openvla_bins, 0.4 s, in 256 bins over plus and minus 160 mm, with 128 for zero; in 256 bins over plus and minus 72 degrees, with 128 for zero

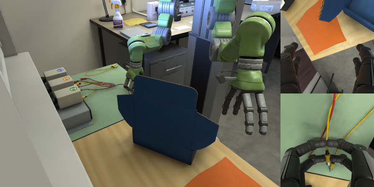R -32 -12 1075, -6 83 56, 69 -37 62, 0, tips 19 -7 130, 18 4 131, -18 12 128, -18 -10 129. L 300 77 593, -2 97 24, -2 -24 97, 126, tips 18 74 147, 18 -74 147, -18 -74 147, -18 74 147. Base. Camera 619, -2 -83 -55

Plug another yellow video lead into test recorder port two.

104 125 124 119 157 156 1 128 128 128 128 128 128 128 128 128 128 128 128 128 128 128 128 128 128 255 128 128 128 128 128 128 128 128 128 128 128 128 128 128 128
